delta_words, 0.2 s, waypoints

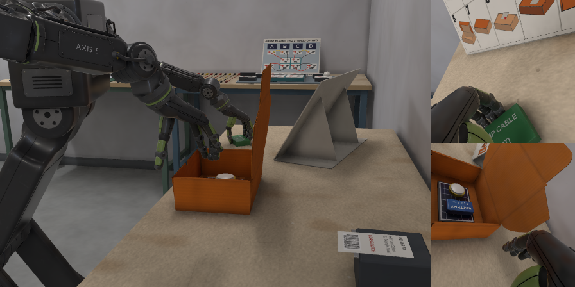R -68 258 876, 0 100 0, 80 0 60, 96, tips 15 -10 124, 21 103 125, 4 104 125, -13 105 122, -28 104 103. L 81 419 1649, 0 100 0, -97 0 -22, 49, tips 16 -15 124, 21 -79 125, 4 -79 125, -12 -78 122, -27 -76 109. Base. Camera 434, -1 25 97, 100 2 0

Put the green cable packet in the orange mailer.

R right 0t500500500i500502500m500500500r500500500l500500500 L right 1 up 42 away 1 tipaway 0 close 15t501467492i499520497m500511498r501506499l500502500 B500500500
